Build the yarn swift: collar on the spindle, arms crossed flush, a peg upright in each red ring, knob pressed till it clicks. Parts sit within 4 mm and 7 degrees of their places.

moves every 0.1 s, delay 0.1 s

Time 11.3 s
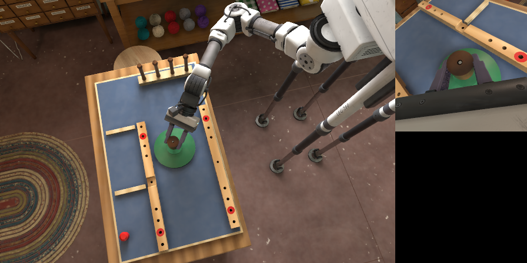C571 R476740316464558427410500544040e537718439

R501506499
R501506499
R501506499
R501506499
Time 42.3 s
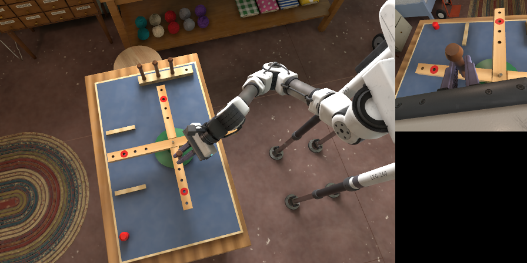C571 R482720292431559457447500585013e568732381

R501504453500497500500
R501504464500497501500
R502503476
R502501489
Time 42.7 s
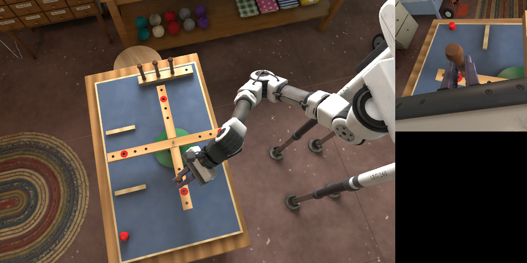C571 R483722277433558455444500583013e560732374

hold
hold
hold
R500500499
R502501497
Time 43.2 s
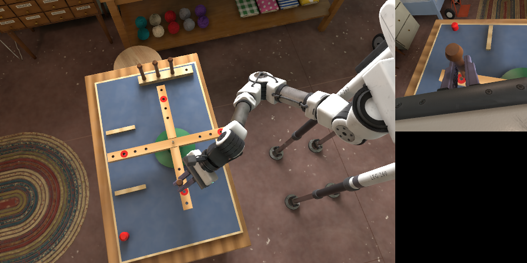C571 R483722275432558454444500583013e559732373

R503501496501500499500
R504501495
R503501495
R504502495
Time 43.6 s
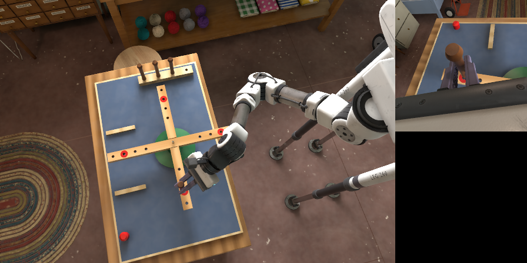C571 R484722274433559455444500583013e558732372

R503502497
R502503498
R500504499
R500505500
